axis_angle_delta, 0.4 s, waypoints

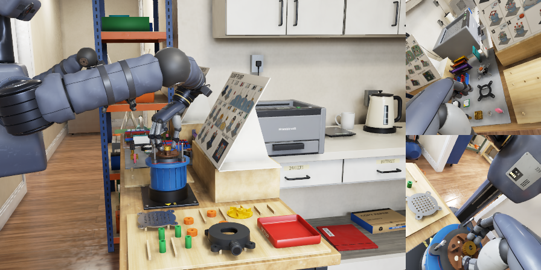R 476 -79 171, -3 0 -100, -100 -1 3, 28, tips 15 25 125, 24 69 125, 6 68 125, -10 42 56, -22 42 51. L 472 306 240, 0 0 -100, -100 0 0, 96, tips 15 12 123, 21 -106 124, 4 -106 125, -13 -107 122, -28 -104 102. Base. Camera -62 -1149 446, 52 83 -20, 85 -53 -1

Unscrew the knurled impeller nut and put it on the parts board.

right position: -0.1 -0.1 0.0; rotation: 0.00 0.00 -1.00 52.7; gripper: 3.1; thumb: 0.0 -0.1 0.0; index: 0.0 0.1 0.0; middle: 0.0 0.0 0.0; ring: 0.0 -0.3 0.7; little: 0.1 -0.2 0.8
left position: -0.1 0.0 0.0; rotation: 0.96 -0.25 0.13 0.1
base: 0.0 0.0 0.0
